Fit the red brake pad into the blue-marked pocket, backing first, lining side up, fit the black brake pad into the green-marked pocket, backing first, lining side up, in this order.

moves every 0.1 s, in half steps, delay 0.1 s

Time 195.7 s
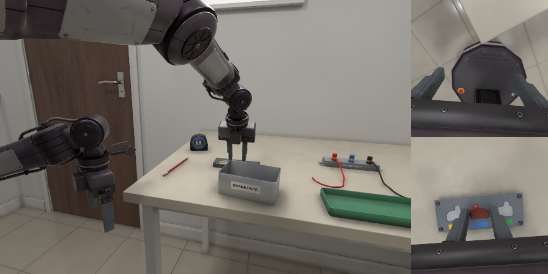C514 R527562427509595531596500473034e490479336 L437584370500600500567500426110e352557357

R502442481500530500500
R507464472500536500500
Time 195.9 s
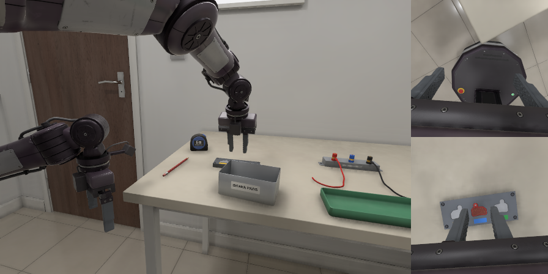C514 R528555427512595530593500464039e491474335 L437584370500600500567500426110e352557357

R511484463500538500500
R512496456503538500500
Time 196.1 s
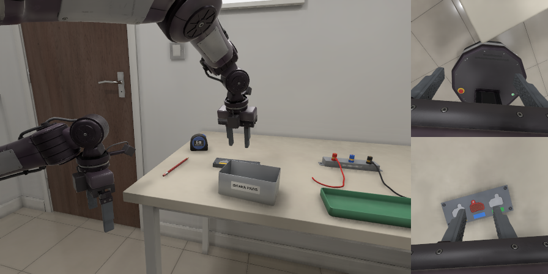C514 R529552423516595528587499451042e494472332 L437584370500600500567500426110e352557357

R511498453503538500500
R511498453500538500500
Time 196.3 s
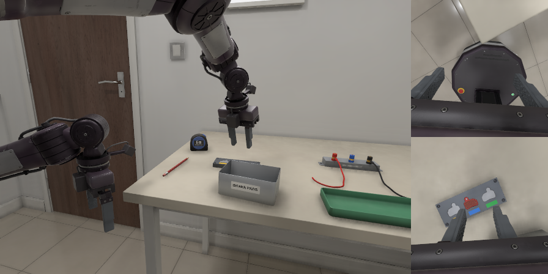C514 R530552419521594526579500439042e498470328 L437584370500600500567500426110e352557357

R509500453500538500500
R510500455500536500500
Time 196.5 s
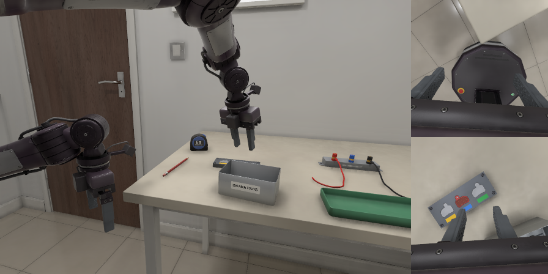C514 R532552414524594523569500428042e501469325 L437584369500600500567500426110e352557357

R510498455500536500500
R510498455500538500500
